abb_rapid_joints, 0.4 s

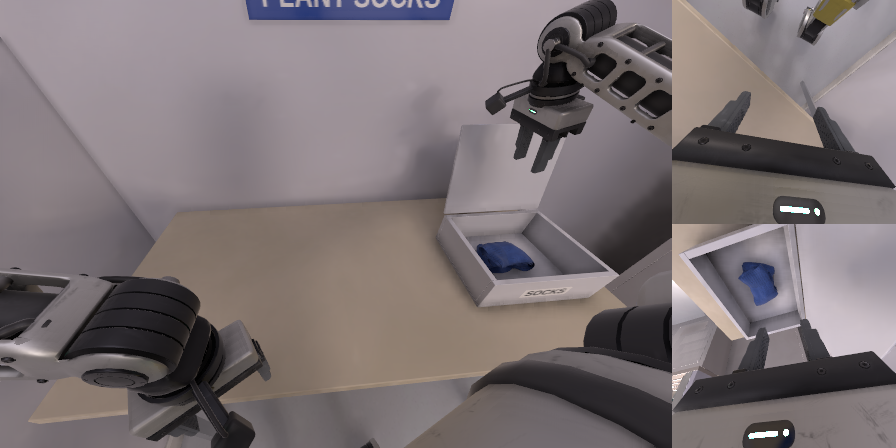R joints 113 88 -90 91 -108 115 -73, 335 -587 1132, -5 -30 -95, 93 -37 6, 45. L joints 100 24 -110 136 86 -72 122, 247 62 956, 0 0 -100, -19 98 0, 89. Torso joints 456. Base. Head -26 41. Camera 116 -37 1337, 68 -33 -66, -43 -90 0
T_ROB_R: MoveAbsJ [112.6,87.8,-90.3,90.6,-107.8,115.2,-72.7], vmax, fine, tool0;
T_ROB_R: g_MoveTo 44.8;
T_ROB_L: MoveAbsJ [100.5,23.8,-109.8,135.7,85.5,-72.2,121.7], vmax, fine, tool0;
T_ROB_L: g_MoveTo 88.5;
Set_torso [455.8];
Set_base [0.0,0.0,0.0];
Set_head [-25.8,41.2];

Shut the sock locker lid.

T_ROB_R: MoveAbsJ [136.4,82.1,-114.8,86.7,-108.3,115.2,-73.1], vmax, fine, tool0;
T_ROB_R: g_MoveTo 33.8;
T_ROB_L: MoveAbsJ [100.7,24.0,-109.3,135.8,86.0,-72.5,121.4], vmax, fine, tool0;
Set_torso [453.2];
Set_base [0.0,0.1,0.0];
Set_head [-25.7,41.2];
